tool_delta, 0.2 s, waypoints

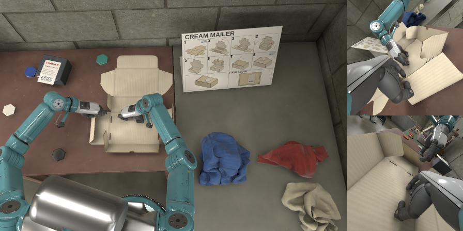R -193 1387 443, 0 99 -11, -99 2 17, 23, tips 17 20 106, 17 72 106, 6 44 73. L -342 1331 450, 10 100 2, -99 10 -13, 7, tips 17 -30 105, 18 -60 107, 6 -44 69. Base. Camera 1384, 0 95 32, 100 0 0

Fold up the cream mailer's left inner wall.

R501500512500501501501t499500501i499503502m500500500 L497515498501500499497t500499500i500503500m500500500 B500500500
